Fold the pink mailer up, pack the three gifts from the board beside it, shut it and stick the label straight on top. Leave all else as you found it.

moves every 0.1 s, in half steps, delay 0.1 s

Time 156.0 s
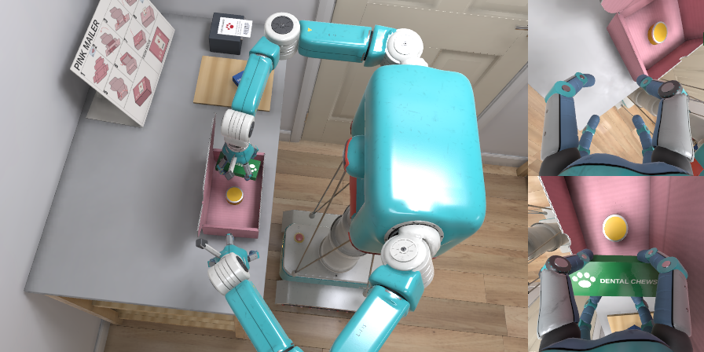C565 R495785387500600500445500584076t500452623i546500623m500541623r461500622e522727457 L493782322503591541481461590077t500545624i546500624m500455623r454500623e537723245

R487514391499482502500i451503479r542503480
R489524399500486500500i452503479r542503479
R492550433500490500500i452503479m500455478r542503479
R498574471i452504479r542503479
R500582493i452504479r542504479
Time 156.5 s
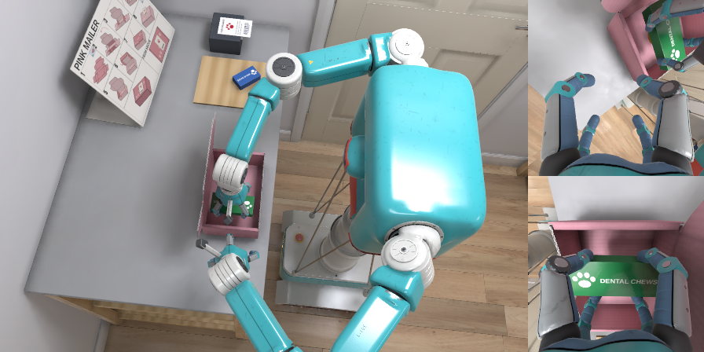C565 R492795362501600501434500575076t500452623i546500623m500541623r461500622e523731428 L494782322503591541481461590077t500545624i546500624m500455623r454500623e537723245

R501572498i452504479r542504479
R501554498i452504479r542504479
R503536499t500525495i462502487m500464486r534502487
R503518502t500509500i486501499m500487498r512501498
Rt500499500i501500500m500501500r499500500
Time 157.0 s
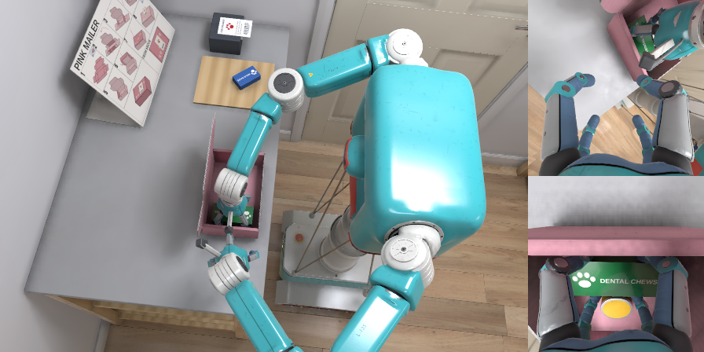C565 R492811362500600500434500575076t500451623i546500623m500541623r461500622e526741424 L493782322503591541481461590077t500545624i546500624m500455623r454500623e537723245

R500496500t500498500i502500500m500502500r498500500
Rt500498500i502500500m500502500r498500500
Rt500497500i503500500m500503500r497500500
Rt500494500i506500500m500511500r487500500
Rt500494500i507500500m500512500r485500500
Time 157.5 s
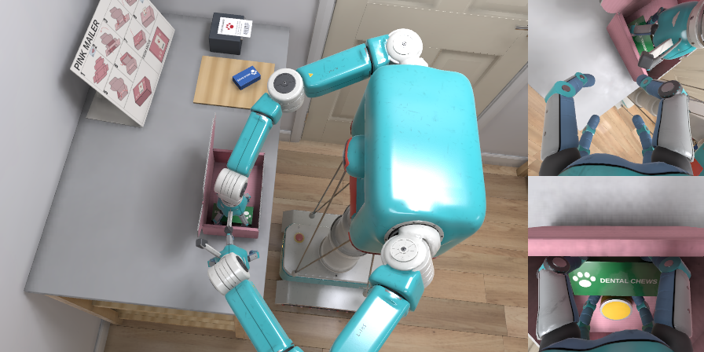C565 R491811362500600500434500575085t500447623i551500623m500545623r456500623e526741424 L493782322503591541481461590077t500545624i546500624m500455623r454500623e537723245

Rt500499500i503500500m500508500r491500500
Rt500503500i499500500m500502500r498500500
hold
Ri499500500m500499500
hold
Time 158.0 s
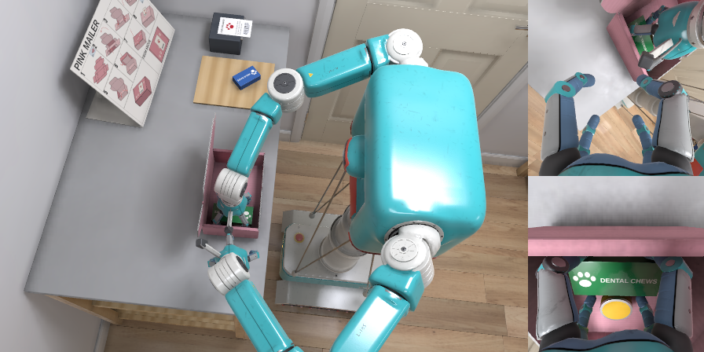C565 R491811362500600500434500575095t500446623i554500623m500555623r446500623e526741424 L493782322503591541481461590077t500545624i546500624m500455623r454500623e537723245

hold
R502454501
R503410499t500499500
R501392498
R503400506500502500500i501500500m500501500r499500500
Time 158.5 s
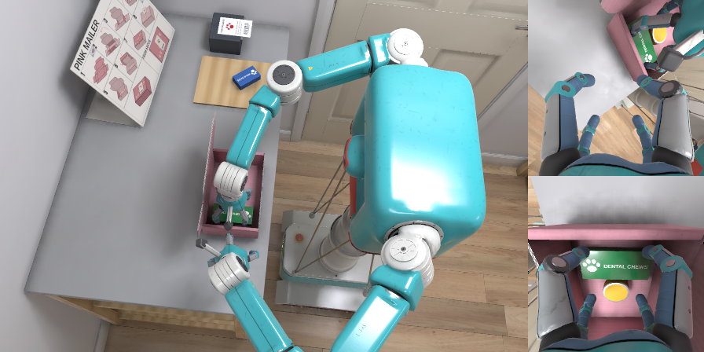C565 R491799362500600500434500575095t500446623i554500623m500554623r446500623e524736426 L493782322503591541481461590077t500545624i546500624m500455623r454500623e537723245

R509428544500508500500
R514460589500514500500
R516480613500518500500e494498623
R519490619501518498500t500499500i501500500m500501500r499500500
R519494619501520498500
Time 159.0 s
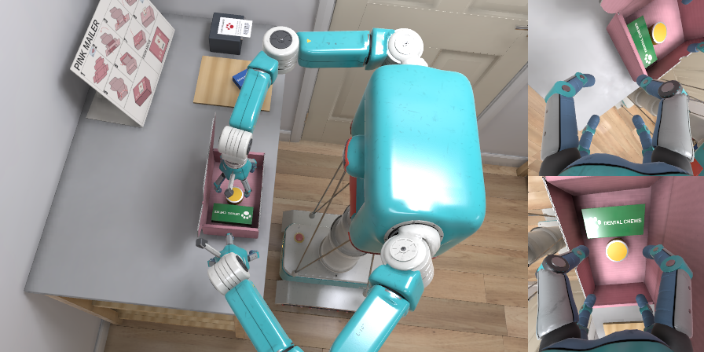C565 R494785381499600500443500582096t500445623i554500623m500555623r445500623e521727445 L493782323503591541481461590077t500545624i546500624m500455623r454500623e537723245

R519494619500522500500t500499500i501500500
R518496621500524500500
R516496620501528498500
R513496618501536498500
R510498619501544498500
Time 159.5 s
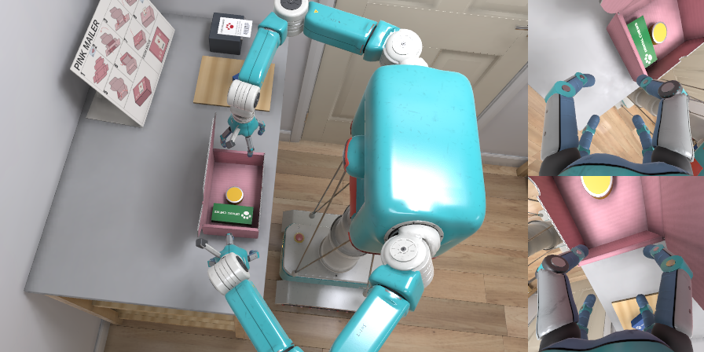C565 R498785414500600500464500593098t500444623i555500623m500555623r445500623e528726477 L493782322503591541481461590077t500545624i546500624m500455623r454500623e537723245

R507500612501562498500
R505500600500580500500
R501500586500588500500
R500502576500590500500
R499504571500592500500
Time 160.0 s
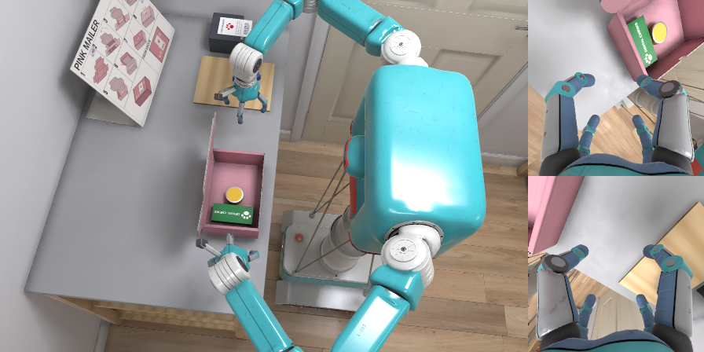C565 R499785442500600500531500595098t500444623i555500623m500555623r445500623e542725498 L494782322503591541481461590077t500545624i546500624m500455623r454500623e537723245

R500504569500590500500
R500504572500590500500e534492529
R502506577500590500500e538488531
R505512593501590498500
R507520603501586498500
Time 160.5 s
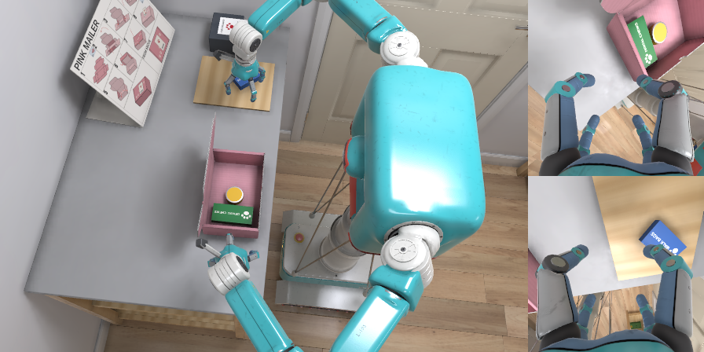C565 R498788462500600499592500539098t500444623i555500623m500555623r445500623e553723507 L494782322503591541481461590077t500545624i546500624m500455623r454500623e537724245

R509532609502578501500
R509542600502568501500
R506528561500540500500
R502508520
R502498501502500501500
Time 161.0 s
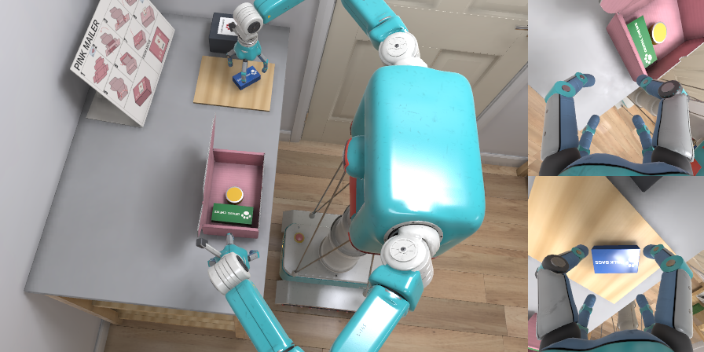C565 R499796485500600499598499482098t500444623i555500623m500555623r445500623e564725514 L494782323503591541481461590077t500545624i546500624m500455623r454500623e537724245

hold
hold
R501514498
R501532498
R503540499
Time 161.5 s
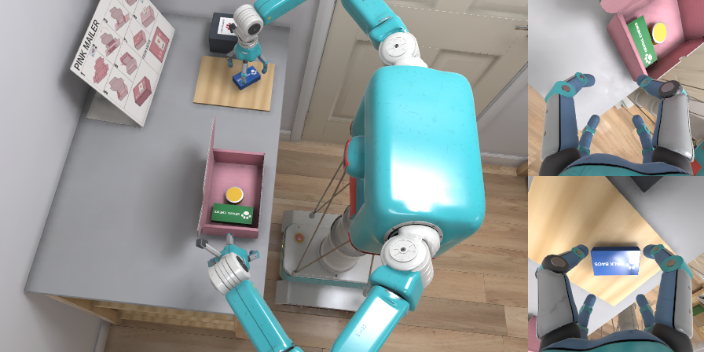C565 R499798485500600500599500483098t500444623i555500623m500555623r445500623e564725514 L494782322503591541481461590077t500545624i546500624m500455623r454500623e537724245

R503540499500498500500
R503540499
R501536498
R501520498
R503506499
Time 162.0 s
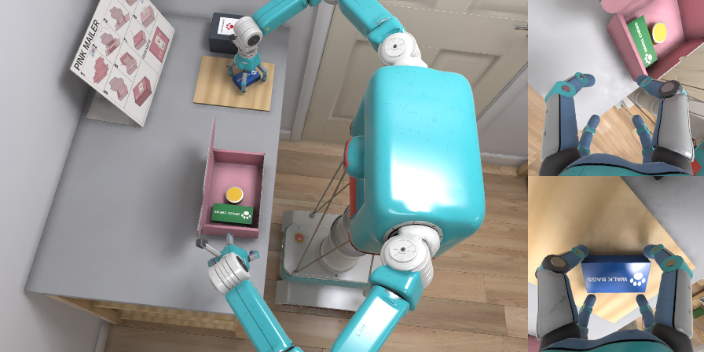C565 R500809485501600500599500484098t500444623i555500623m500555623r445500623e562731513 L493782322503591541481461590077t500545624i546500624m500455623r454500623e537724245

hold
Rt500505500i496500500m500496500r504500500
Rt500513500i489500500m500488500r512500500
Ri489500500m500488500r512500500
Ri489500500m500488500r512500500
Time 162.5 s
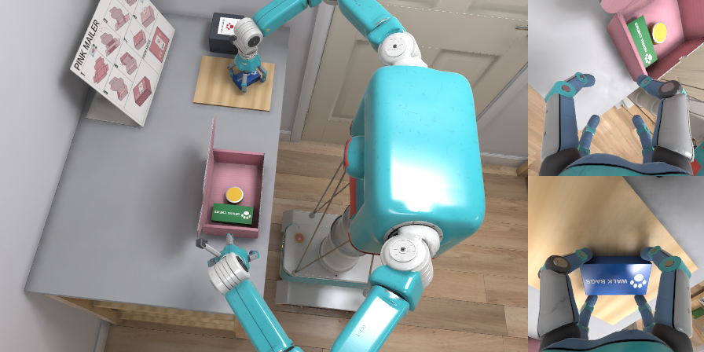C565 R500810485500600500599500484082t500453623i549500623m500548623r452500623e562732513 L493782322503591541481461590077t500545624i546500624m500455623r454500623e537724245

Rt500504500i488500500m500488500r512500500
Rt500499500i492500500m500488500r501500500
Ri490500499m500491499r509500499
Rt500515497i471500491m500473491r528500491
Rt500529491i456500480m500458480r543500480
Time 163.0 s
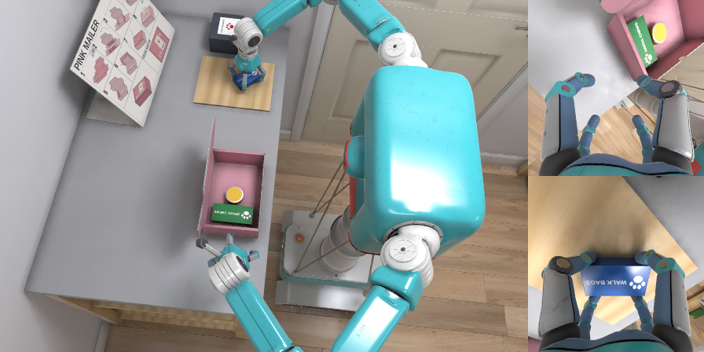C565 R500810485500600500599500484071t500455623i543500624m500540624r460500623e562731513 L494782322503591541481461590077t500545624i546500624m500455623r454500623e537724245

Rt500532489i453500476m500456477r543500478
Rt500530490i454499477r541499480
Ri454499477r541499480
Ri454499478r541499480
Ri454499478r541499480
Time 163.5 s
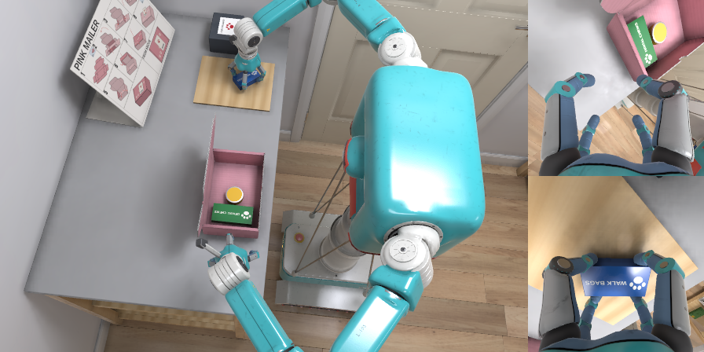C565 R500810485500600500599500484066t500458622i541500623m500538622r463500622e562731513 L493782322503591541481461590077t500545624i546500624m500455623r454500623e537724245

Ri454499478r541499480
R502490501i455499477m501457478r541499480
R500458500i455499477m501457478r541498480
R502426497500498500500i455498477m501457478r541498480
R503412486500486500500i455498477m501457478r541498480
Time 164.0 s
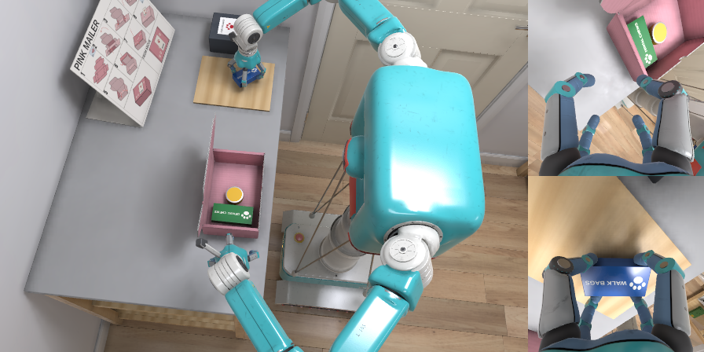C565 R499804485500600500599500484066t500458622i541500623m500538622r463500622e562730514 L493782323503591541481461590077t500545624i546500624m500455623r454500623e537724245

R503416471500472500500i455498477m501457478r541498480
R500440447500446500500i455498477m501457478r541498480
R499464426500424500500i455498477m502457478r541498480e472490484
R499478417500414500500i455498477m502457478r541498480e461496480
R499482417500410500500i455498477m502457478r541497480e458500476
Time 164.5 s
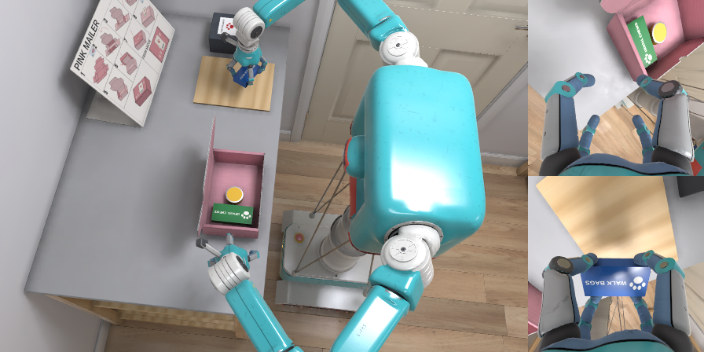C565 R500788471500600500595500531066t500458622i540500623m500538622r463500622e560723512 L493782322503591541481461590077t500545624i546500624m500455623r454500623e537724245

R501486418498412499500i455497477m502458478r541497480e456502472
R500488415498412499500i455497477m502458478r541497480
R500488412500412500500i455497477m502457478r541497480
R497488408500412500500i455497477m502458478r541497480
R497490401500412500500i454497477m502458478r540497480
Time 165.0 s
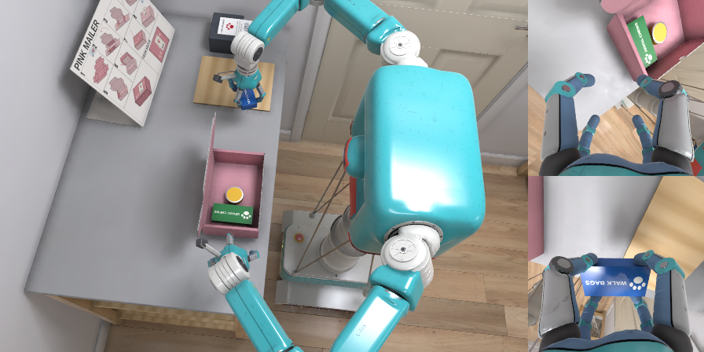C565 R500785448500600500540500592066t500458622i540500623m500538622r463500622e548723504 L494782322503591541481461590077t500545624i546500624m500455623r454500623e537724245

R496492394500414500500i454497477m502458478r540497480
R496494387499418502500i454497477m502458478r540497480
R495496384499426502500i454497477m503458479r540497480
R489498383500436500500i454497477m503458479r540496480
R484504383500444500500i454497477m503458479r540496481
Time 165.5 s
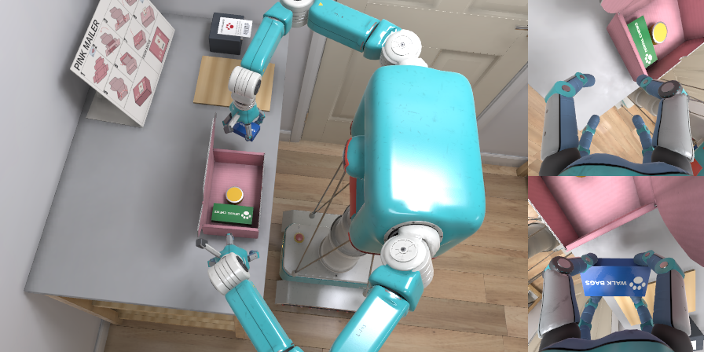C565 R498784418500600500465500594066t500458622i540500623m500538622r463500622e532726485 L493782322503591541481461590077t500545624i546500624m500455623r454500623e537724245

R481514385500450500500i454497477m503458479r540496481
R480526394499458502500t500530490i454496477m503458479r540496481
R486552428497476501500i454496477m503458479r540496481
R495576465499492502500i454496477m503458479r540496481
R502584489i454496477m503458480r540496481
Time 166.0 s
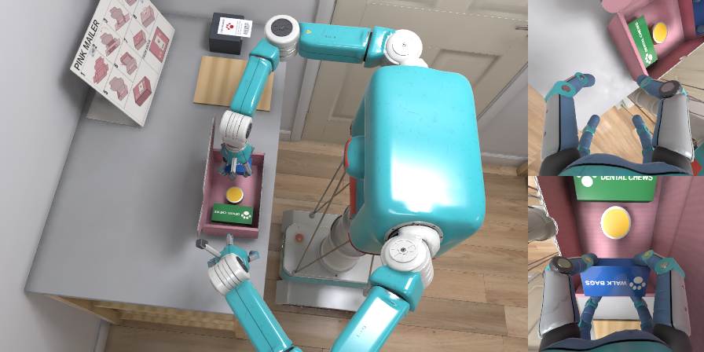C565 R493794392500600500435500576066t500459622i540500623m500538622r463500622e523731459 L493782322503591541481461590077t500545624i546500624m500455623r454500623e537723245

R502576497i454496477m503459480r540496481
R501558498i454496476m503459479r540496481
R503540499500500500500t500523493i463498485m502467487r532498488
R502516501t500508499i486499498m501488498r512499498
Rt500499500i501500500m500501500r499500500
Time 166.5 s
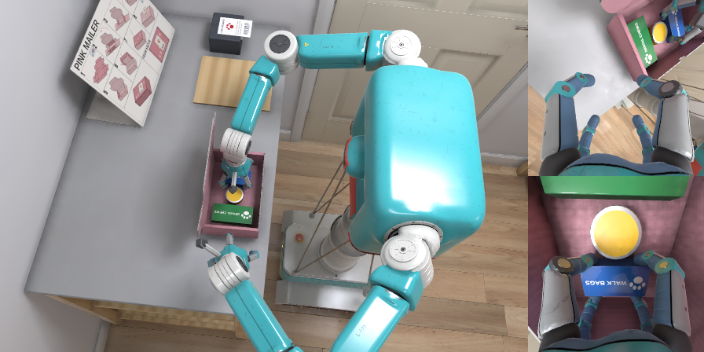C565 R493811391500600500434500575066t500458622i541500623m500538622r463500622e524741456 L493782322503591541481461590077t500545624i546500624m500455623r454500623e537724245

R502498501t500498500i502500500m500501500r499500500
Rt500498500i502500500m500502500r498500500
Rt500497500i503500500m500503500r497500500
Rt500492500i507500500m500510500r489500500
Rt500492500i507500500m500511500r488500500
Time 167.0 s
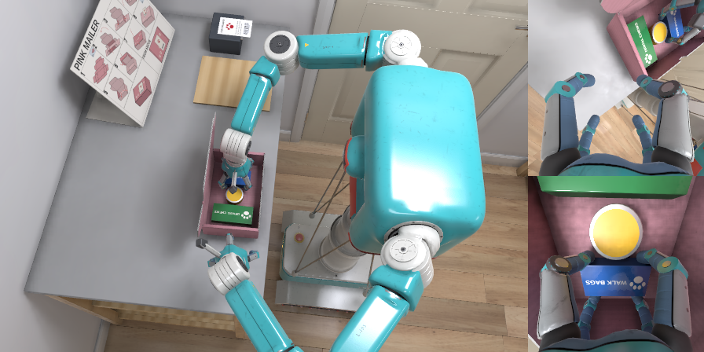C565 R493811391500600500434500575076t500453622i546500623m500543623r458500623e524742456 L493782322503591541481461590077t500545624i546500624m500455623r454500623e537724245

Rt500496500i505500500m500508500r492500500
Rt500501501i501500500m500502500r498500500
hold
hold
R503454499t500501500
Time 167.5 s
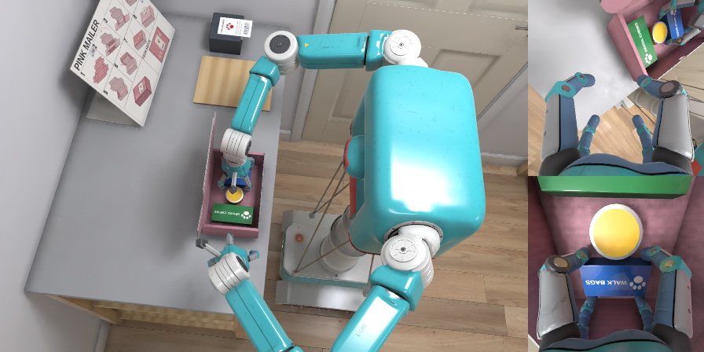C565 R493811391500600500434500575088t500449623i551500623m500551623r449500623e524742456 L493782322503591541481461590077t500545624i546500624m500455623r454500623e537724245

R503410499i499500500m500499500r501500500 Lt500498500i498500500m500502500r502500500
R501394498t500508500i489500500m500489500r511500500 Lt500493499i490500499m500510499r510500499
R504402505498502499500t500503500i497500500m500496500r504500500 L502496501498498499500t500497500i497500500m500503500r503500500
R515420538494518499500t500507499i489500499m500489499r511500499 L507498508495492497500t500493499i491500499m500509499r509500499
R527442573488534497500t500500499i501500500m500501500r499500500 L511498520491484495500t500503500i504500500m500496500r496500500
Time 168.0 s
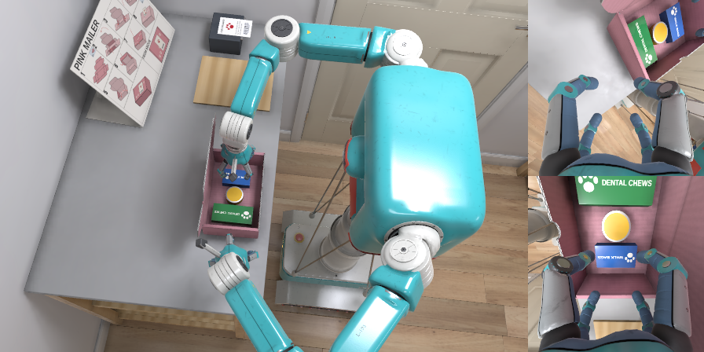C565 R494789392500600499436501577077t500454623i545500623m500545623r455500623e523731459 L493782323503592540480462590067t500541623i540500623m500460623r460500623e537723245

R536464599479548497500t500499500 L515496527490478494500
R537476609475558495500t500499500i503500500m500503500 L515496527489472491500t500504500i504500500m500495500r495500500
R530480609473568491500i501500500 L510498522487462486500t500508500i509500500m500491500r491500500
R519480599471574486500t500501500r500500501 L502502517489452482500t500504500i504500500m500496500r496500500
R510482587470576480500r501500500 L493512512494436478500t500510500i511500500m500489500r489500500
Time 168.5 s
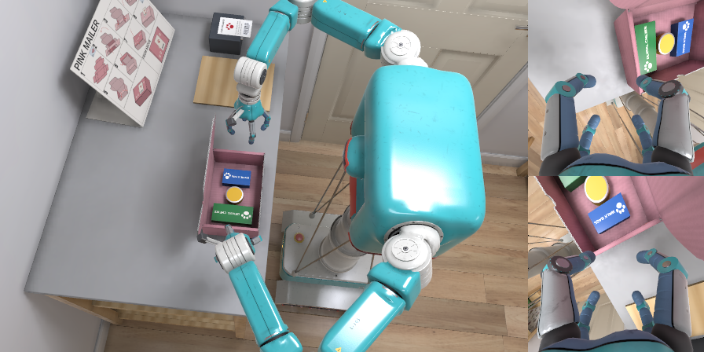C565 R502780419499597477485522596076t500455623i545500623m500545623r455500623e537729491 L496782329503595531452474584079t500546623i546500623m500454623r454500623e532723249

R501482574468574475500 L487520506499424474500t500503500i504500500m500496500r496500500
R497484561469570473500 L485526503500420472500t500510500i511500500m500489500r489500500
R495486553470566471500t500501500i498500500m500498500r502500500e557494542 L483528502503418471500t500503500i504500500m500497500r497500500
R495488545471562470500i499500500m500499500r501500500 L484528504503416471500t500510500i510500500m500490500r490500500
R494490538473560466500 L486528504503416471500t500505500i502500499m500498500r498500500e493508508
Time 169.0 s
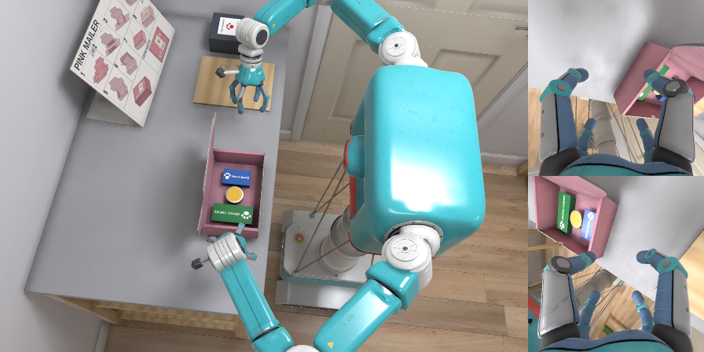C565 R501776437498587451554542573075t500456623i544500623m500544623r456500623e556729510 L492789330504594533404494529098t500556623i556500624m500444623r444500623e529726252

R492492530473558463500 L488528505503416471500t500509500i509500500m500490500r490500500
R489492524474558462500t500499500m500501500r499500500 L489524507503416471500t500507500i508500500m500492500r492500500
R486494513475556460500 L497520514501418470500
R484496504474554457500 L502514520498424471500
R480498502470556453500 L503512515498450480500m500499500r499500500
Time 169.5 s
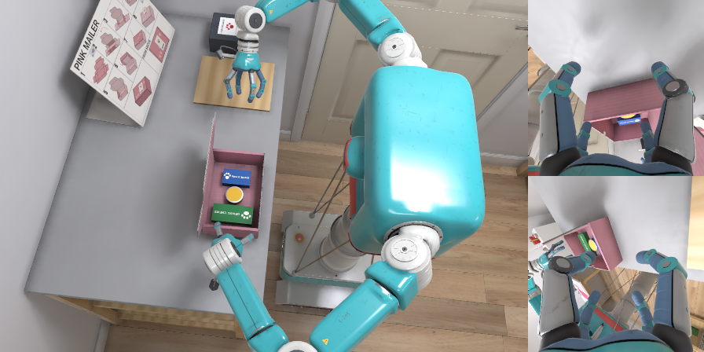C565 R498775442495574433594525521076t500455623i544500623m500544623r456500623e564730514 L489796333503593538414522454121t500567623i567500624m500433623r433500623e527729254

R478498501466560451500i501500500r499500500 L501512510498476492500
R478498501463562449500 L502512504
R479498500460562449500 L502512501
R478498499459560451500 L501512498
R477498496456558452500 L503512499
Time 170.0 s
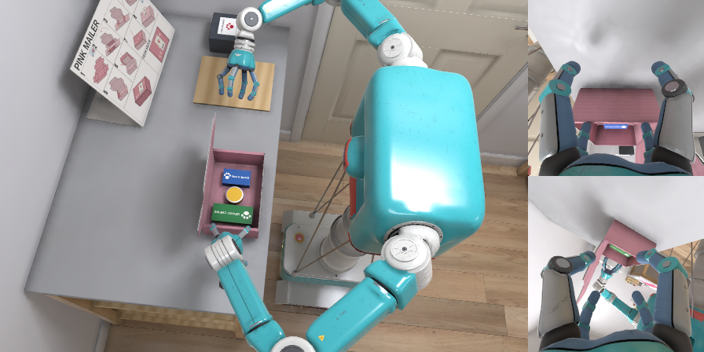C565 R491774442483552417590475465076t500455623i545500623m500545623r455500623e566734515 L489800335502593537425526440123t500567623i568500624m500431623r431500623e525731256

R476500493456558452500 L501516498
R478500494457554455500 L501520498
R486500497474532473500 L504520498497500498500m500504501r503500501
R494500499491512492500
R498498499 Lm500506502r505500502
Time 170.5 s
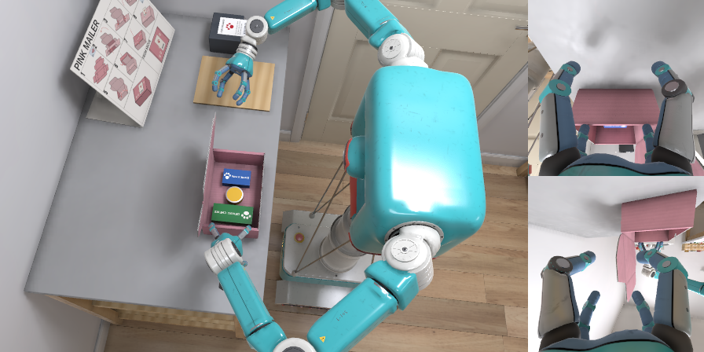C565 R485774441462534414555433449076t500455623i545500623m500545623r455500623e570739516 L489801336502592540425528440125t500567623i568500624m500428622r429500622e526732256

Lm500507502r506500502
R494498499498498503500 Lm500508503r507500503
R465502496486498513500 Lr508500503
R435506493474498522500 Lm500509504
R425508482470498524500 Lm500510504r509500503
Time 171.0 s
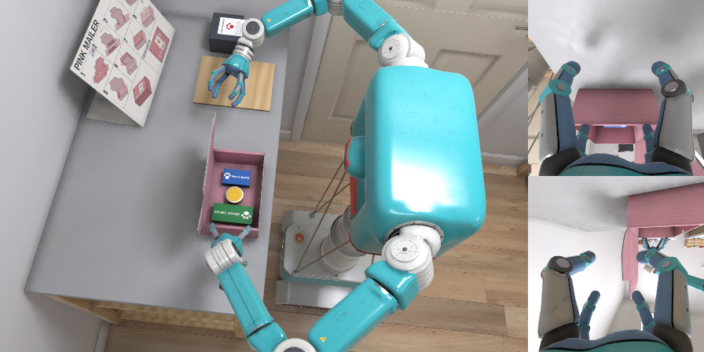C565 R480774440460525412559433454076t500455623i545500623m500545623r455500623e569743515 L489801336502591540425528440125t500567623i568500624m500429622r429500622e526732256

R432506466475500520500 Lr510500503
R452502443484500512500 Lm500511503
R475498430 Lm500512504r511500504
R503498435 Lm500513504r512500504
R528500447
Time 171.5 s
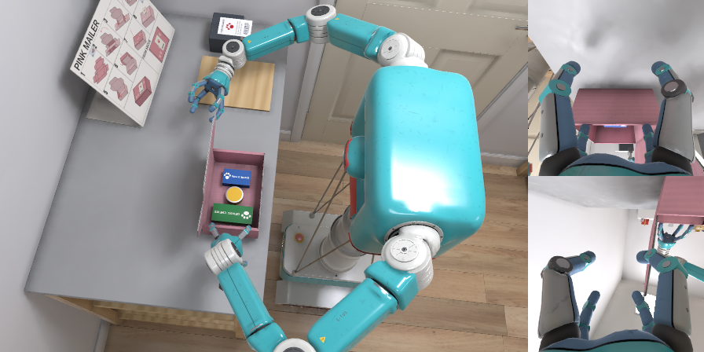C565 R468775427459506409568435466076t500455623i545500623m500545623r455500623e557760501 L489801336502591541425528440125t500567623i568500624m500429622r429500622e526732255

R551504460 Lm500514504r513500504
R563504462t500504500i496500500m500496500r504500500 Lm500515504
R557502445500498500500t500505500i495500500m500495500r505500500 Lr514500504
R538500430500494500500t500508500i491500500m500491500r509500500 Lm500515504
R516498424500488500500t500503500i496500500m500495500r505500500 Lm500516504r514500504
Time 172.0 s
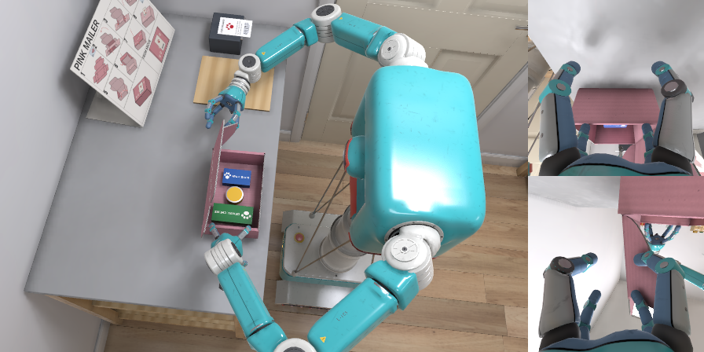C565 R481776414460506409568435465068t500459623i539500623m500540623r459500623e562762504 L489800336502591541425528440124t500567623i568500624m500430622r430500623e526732255

R499498426501480498500t500513498i482500496m500484497r519500496 Lr515500504
R487500437503470499500t500523493i469500488m500471490r532500488 Lm500517504r515500504
R480498454503464499500t500526490i466500484m500468486r535500484 Lr516500503
R482498471503468499500t500527486i469500480m500467479r532500480 Lm500517504
R484498484503478499500t500515492i484500491m500479487r519500490 Lm500518504r516500503
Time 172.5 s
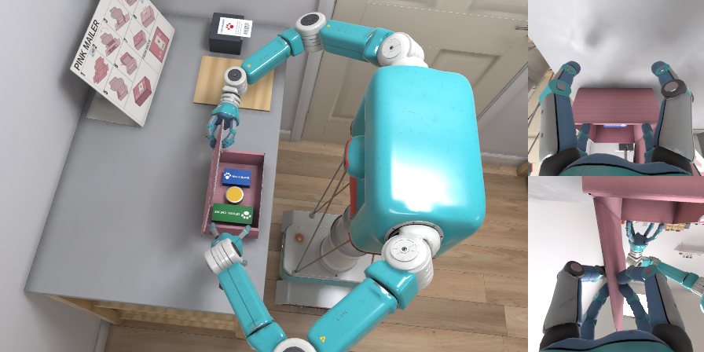C565 R480776399483507402574435482014t500484616i509500612m500512614r487500615e550762494 L489800336502591541425528440124t500567623i568500624m500430622r430500623e526732255

R487498490503486499500t500510494m500483489r518500489
R489498491503492499500t500508495i489500494m500486491r516500491 Lr516500504
R493500492500496500500t500502499i496500499m500493497r509500496 Lm500519504
R496500495500498500500t500499501i500500501m500497499r505500499
R500502507t500497502i504500503m500501501r501500501
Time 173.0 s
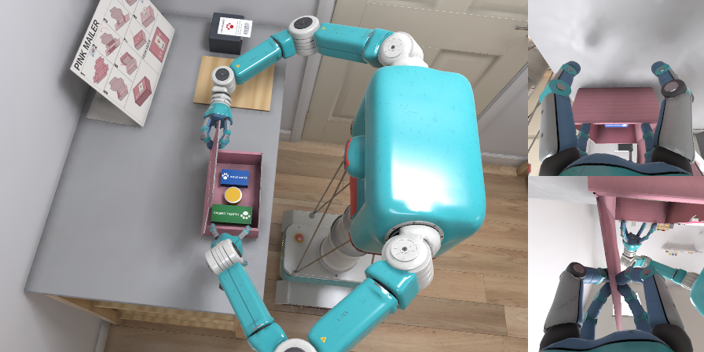C565 R478775398492508401575435489013t500484617i508500613m500511615r487500616e544760488 L489800336501591541425528440123t500567624i568500624m500430622r432500623e526732255

R507500525t500494504i511500507m500509505r493500505 Lm500520504
R509498556t500491505i516500508m500514507r488500506
R510498584t500488504i518500506m500517506r484500505
R516500588t500487502i515500503m500516503r485500503 Lm500521504
R528500580503500499500t500495501i507500501m500507501r493500501
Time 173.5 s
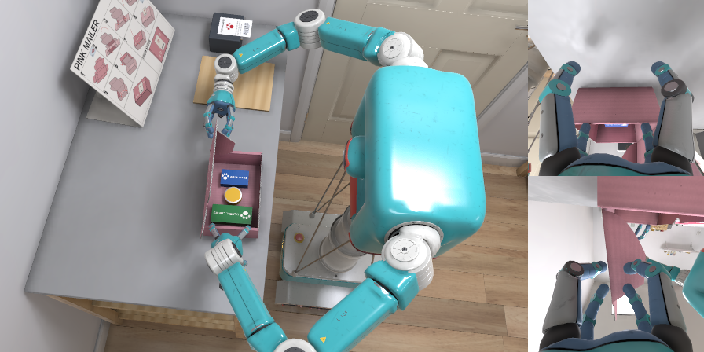C565 R480776412492509401575435488041t500472623i525500622m500526623r474500622e548759494 L489800336501591541425528440123t500567624i568500624m500431623r432500623e526732255

R542500568514500496500t500491500i511500500m500510500r490500500 Lr516500504
R551500552530500492500t500492500i510500500m500509500r491500500 Lm500522504
R551498532556500486500
R547498515572502484500
R526498508548502488500 Lm500522504
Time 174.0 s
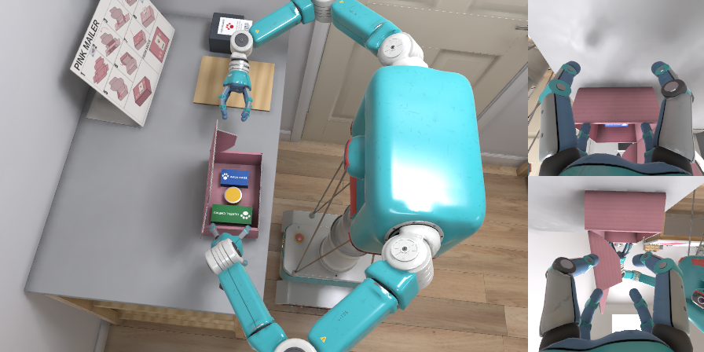C565 R492777427493540409570437467066t500460623i539500623m500539623r461500623e558745509 L489800336502591541425528440123t500567624i568500624m500431623r432500623e526732255

R507498504516502496500 Lm500522504
hold
hold
Lm500523504r515500504
R499498497
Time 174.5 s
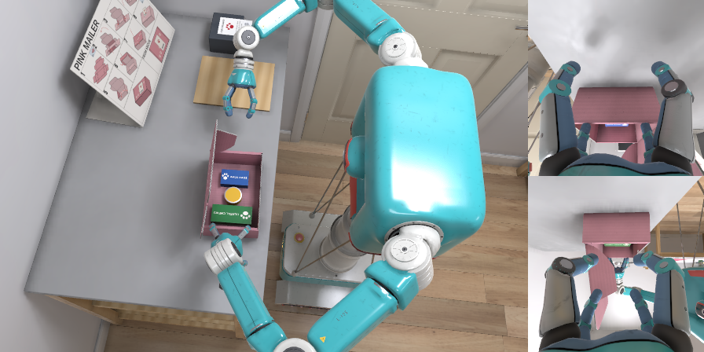C565 R495777428494553415568440458067t500460623i540500623m500540623r460500623e558734511 L489800336502591541425528440122t500567624i568500624m500431623r433500623e526732255

hold
R500514493520498498500t500492500i509500500m500509500r491500500 L503516495
R498540480553496496500t500483500i517500500m500517500r483500500 L504514493491500499500
R495554472570496494500t500494500i507500500m500507500r493500500e426424448 L503506490t500498500i497500501m500511503r507500502
R494554474569498496500t500491500i510500500m500510500r490500500e423432433 L503496486491498499500t500493501i489500502m500514503r512500502
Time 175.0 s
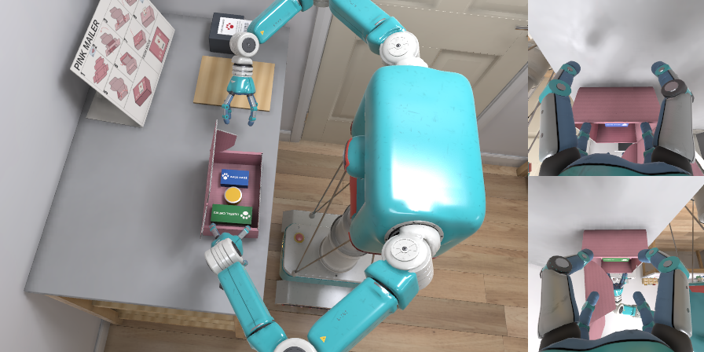C565 R495784425497573431568451445089t500449623i550500623m500550624r450500623e553729508 L489800336502591540425528440121t500567624i567500624m500433623r433500624e526732255

R496546479555500497500t500487500i514500500m500514500r486500500 L503484483494498499500t500483502i475500503m500526503r526500503
R499536478537500500500t500485500i516500500m500516500r484500500 L503472483497498501500t500471501i457500498m500545498r545500499
R499526481521500500500t500490499 L497452473513492501500t500473498i460500494m500540493r541500494
R501516482t500495499 L488428452537486500500t500470492i459500482m500540482r541500482
R503510483t500498500i502500500 L481420436557480501500t500483494i477500487m500522487r523500487
